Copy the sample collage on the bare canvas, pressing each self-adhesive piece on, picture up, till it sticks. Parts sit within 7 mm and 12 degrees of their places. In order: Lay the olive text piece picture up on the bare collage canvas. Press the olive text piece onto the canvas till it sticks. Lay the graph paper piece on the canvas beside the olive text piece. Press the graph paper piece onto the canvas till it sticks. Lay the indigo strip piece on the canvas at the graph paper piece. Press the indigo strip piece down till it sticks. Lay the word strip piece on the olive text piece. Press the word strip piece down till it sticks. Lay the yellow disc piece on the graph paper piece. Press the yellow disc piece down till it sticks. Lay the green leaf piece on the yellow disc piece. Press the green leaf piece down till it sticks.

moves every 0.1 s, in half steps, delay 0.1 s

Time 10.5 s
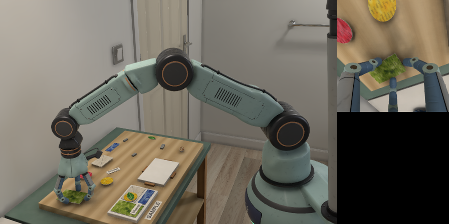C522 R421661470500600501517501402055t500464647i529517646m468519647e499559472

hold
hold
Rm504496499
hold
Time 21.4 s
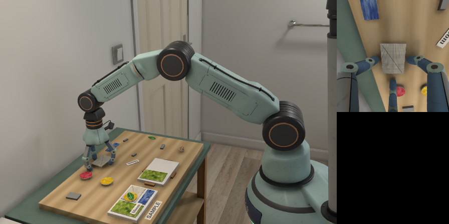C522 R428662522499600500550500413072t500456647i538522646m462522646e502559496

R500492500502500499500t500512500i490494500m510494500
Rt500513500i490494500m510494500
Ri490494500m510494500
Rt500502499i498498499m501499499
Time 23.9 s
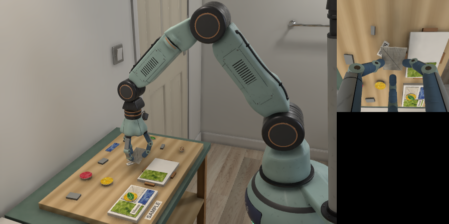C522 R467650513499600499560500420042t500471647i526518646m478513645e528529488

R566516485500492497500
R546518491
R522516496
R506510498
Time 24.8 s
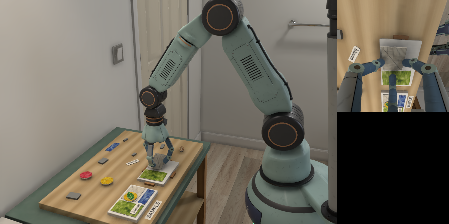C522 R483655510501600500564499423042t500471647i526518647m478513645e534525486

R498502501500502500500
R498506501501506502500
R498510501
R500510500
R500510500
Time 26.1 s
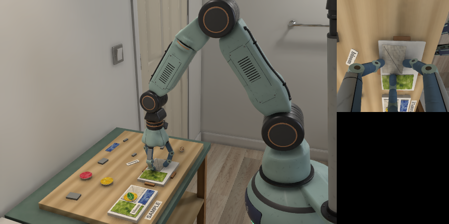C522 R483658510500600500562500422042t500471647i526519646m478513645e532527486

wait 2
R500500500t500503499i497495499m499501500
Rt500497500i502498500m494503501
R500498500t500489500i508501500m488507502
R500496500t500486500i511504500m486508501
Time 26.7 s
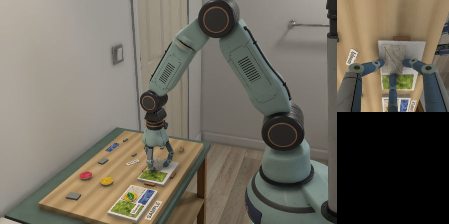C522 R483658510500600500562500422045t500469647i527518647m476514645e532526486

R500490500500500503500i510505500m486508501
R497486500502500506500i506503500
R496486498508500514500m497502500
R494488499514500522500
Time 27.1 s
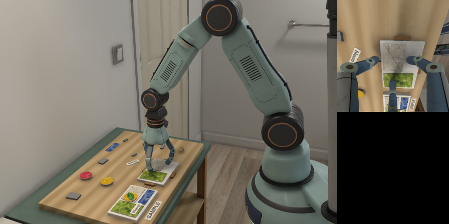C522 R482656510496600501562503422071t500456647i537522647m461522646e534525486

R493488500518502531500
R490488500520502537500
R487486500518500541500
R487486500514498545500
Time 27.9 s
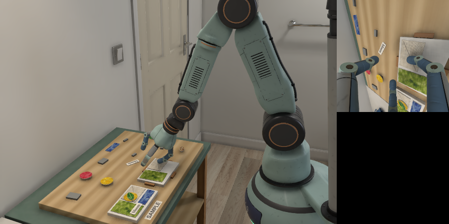C522 R477651511448583521548549427072t500456647i538522647m461522646e543520481

R500516500
R504518499
R504518499
R500516500i504505501
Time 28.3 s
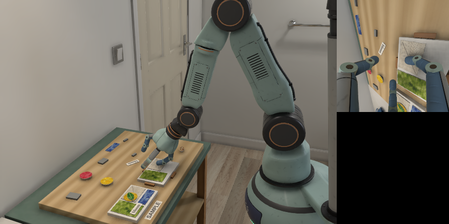C522 R477654510444580523546552428069t500456647i535518645m461522646e539522482

R497512500i506508502
Ri508510503
Ri509511503
Ri510513504
Ri511514504
Ri512516504
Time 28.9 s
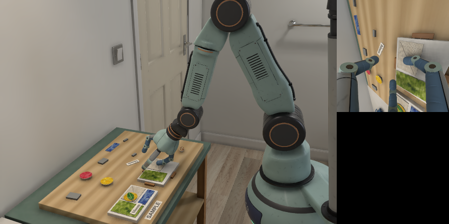C522 R478654510445580523546552428067t500456647i533515644m461522646e539522482

Ri513517503
Ri514518503
Ri515519503
R497500500i516520503
R494484502i517521502
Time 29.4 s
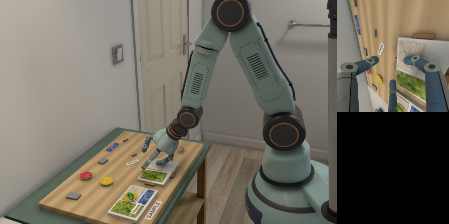C522 R477654510445580523546552428068t500456647i533516645m461522646e539522482

R487466512i517520501
R481454522502500499500i514515499
R475454526i503501499
R474464525503502500500i491489499
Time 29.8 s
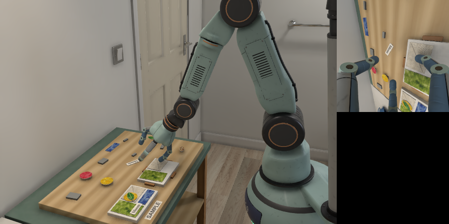C522 R475647513445580523546552428084t500456647i549536648m461522646e545519481

R483482518i489486499
R495494506i491489499
hold
hold
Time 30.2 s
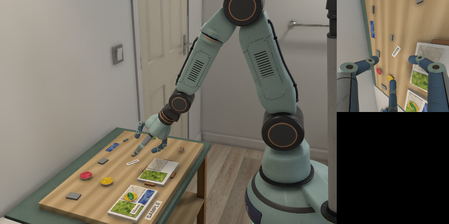C522 R471643517445580525545553429074t500456647i540523646m461522646e547518480

hold
Rt500494502i504502502m496502502
Rt500483503i515508503m485509503
Rt500471502i525515502m474515502
Rt500468498i527516498m473516498
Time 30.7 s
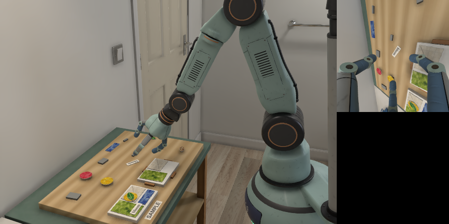C522 R471643516445580525545553429093t500446649i547527649m453527649e547518480

Rt500479497m481511497
Rt500489497
Rt500496499i504502499m496502499
hold
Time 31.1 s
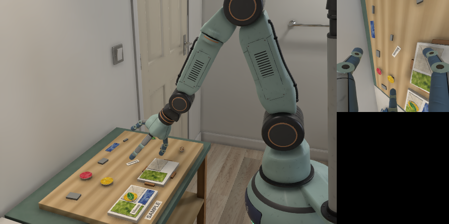C522 R471643516445580525545553429142t500419647i570540647m430541647e547518480

hold
R495500504502502499500t500508500i493496500m506496500
R492500509500504500500t500513500i489494500m510494500
R485502516498506501500t500512500i490494500m510494500
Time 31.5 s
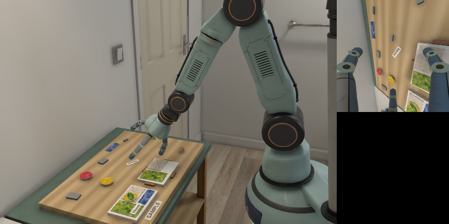C522 R471642517445580525545554428140t500422647i567539647m432539647e547518480

R478506524497508502500t500509500i490495500m509495500
R470506530497512502500t500506500i490494500m509495500
R466504535494514502500t500505500i490494500m509495500
R463504538494514502500t500505500i490494500m509495500
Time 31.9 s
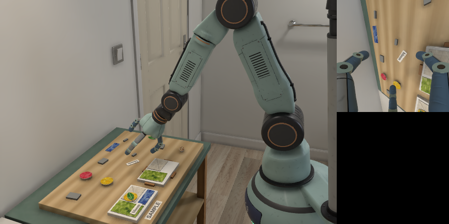C522 R465644523446580527539552424113t500434647i554531647m444532647e543520482

R463504540495514504500t500506500i490494500m509495500
R462504539495514504500t500508500i490494500m509495500
R463504540494514505500t500508500i490494499m509495500
R463506540494514505500t500509500i490494494m510494498
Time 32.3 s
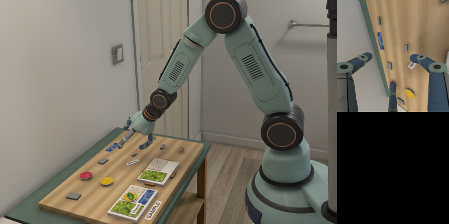C522 R457644531447580529529549418091t500442647i543525647m455526647e536524486

R462506539494516502500t500508499i490494490m510494494
R462506539492516496500t500508500i490494487m510494490
R462510539488514491500t500510497i496498494m510494488
R460514540484516482500t500512493i497498495m504498494
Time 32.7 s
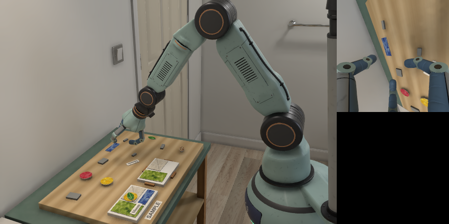C522 R449646540452582530520544412064t500452647i530517636m468519640e530528491

R458518541482516473500t500512490m503498495
R458526541482518469500t500510490i499500500m500500499
R460532540479518466500t500506498i496498498m504498497
R462538539475516466500t500498502i499500500m501500499
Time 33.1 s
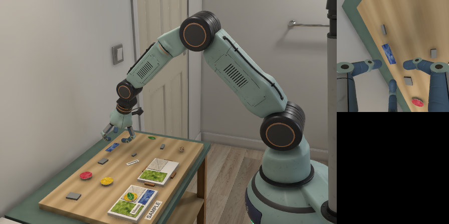C522 R441651549473594523515528405050t500467636i528516634m472516634e520538498

R465542536473514470500t500500499i500500499
R472538529474510475500t500501497i500500499m501499499
R480528520477506480500t500501497i501500500m499500500
R488518511486504488500t500501498
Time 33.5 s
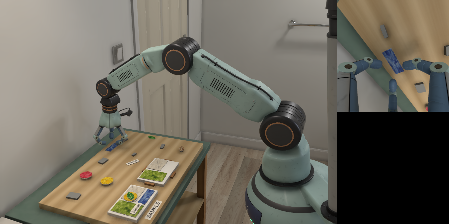C522 R435660555496600505510506401047t500467635i527516632m473515632e507559509

R495512504492502493500
hold
Rt500501499
hold
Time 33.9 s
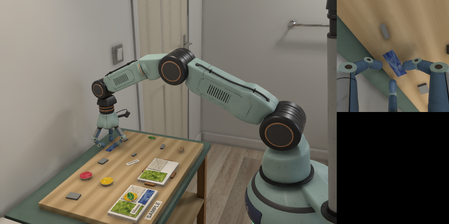C522 R434662556501600500508500400048t500467634i527515633m472516633e503568513

hold
R500502500501498502500t500500499
R501504502500496503500
R501506502
R501510502
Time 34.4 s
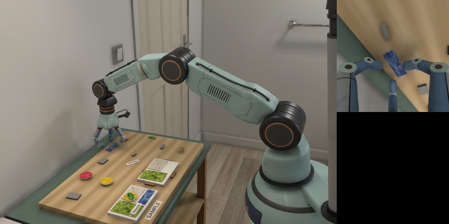C522 R434662556500600500510500400047t500468633i527515633m472516633e504567513

R500512500
R500512500
R500512500
R500512500
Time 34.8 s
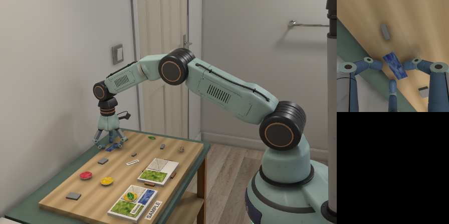C522 R434665556499600500510500401047t500468632i527515633m472516633e503568514

R499508498
R500500500i500501501
Rt500500501
hold
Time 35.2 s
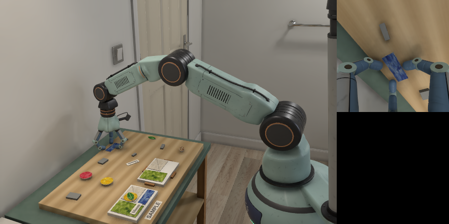C522 R434666556500600500510500401047t500468632i527515632m472515633e503569514

Rt500501500i501501501
Rt500500501
Rt500500499
Rt500504500i496498501m505498500
R499502498502500499500i496498500
hold
Rt500506500i496497500m504497500
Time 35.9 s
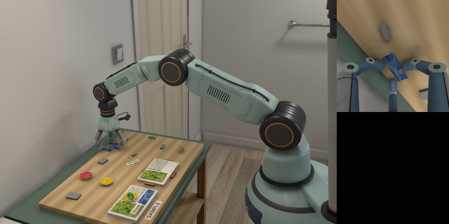C522 R434666556500600500510500401040t500472633i525514632m476514633e503569513

Rt500506500i496498500m504497500
Ri496498500m504497500
Rt500498500i500500501m505498500
Rm505498500
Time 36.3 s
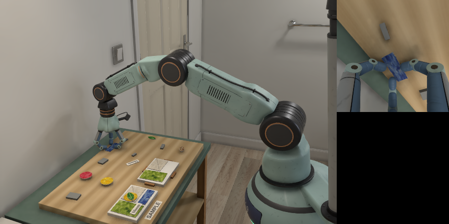C522 R434666556500600500510500401033t500476633i522513633m479511633e503569513

Rm505498500
Ri500500499m506498499
Ri499500500m506498499
Rm504499499
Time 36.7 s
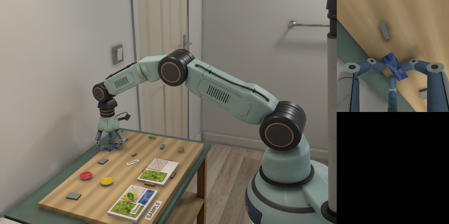C522 R434665556500600500510500401033t500474633i524513633m482509633e503569513

Rt500503499i496498499m504499498
Rt500504498i495498498m504499497
hold
hold
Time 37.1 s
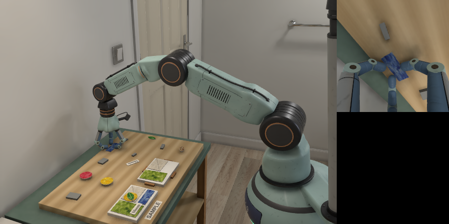C522 R434666556500600500510500401030t500476632i523513633m483508633e503569513

R500496500
R500488500
R502478499
R506470495
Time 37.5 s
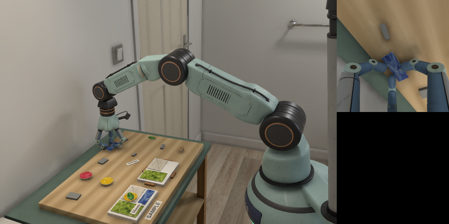C522 R434664556500600500510500401029t500477631i523513633m484507632e503569513

R522466483
R540468470
R546478465
R527490480
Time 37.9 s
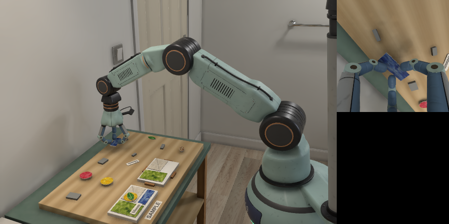C522 R439658552500600501510501401028t500477631i523513633m484507632e507559510

R508498494
hold
hold
hold
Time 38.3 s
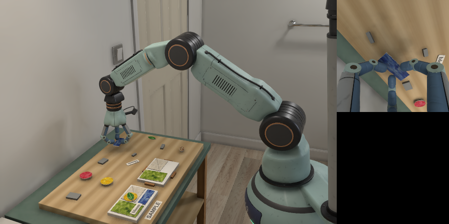C522 R442657550500600501510501401028t500477631i523513633m484507632e509554508

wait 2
R501498502
R503496500
R506496495
R519496486
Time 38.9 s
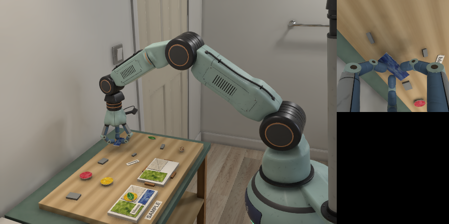C522 R443656550500600500510500401028t500477631i523513633m484507632e509554508

R534494472
R553494458500502500500
R568498447
R579500438
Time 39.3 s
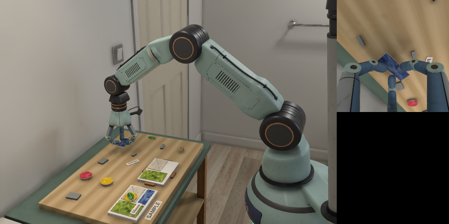C522 R448655546500600501510501401028t500477631i523512633m484507632e513547504

R584500435
R585500434499502498500
R587500432
R585500434499502498500
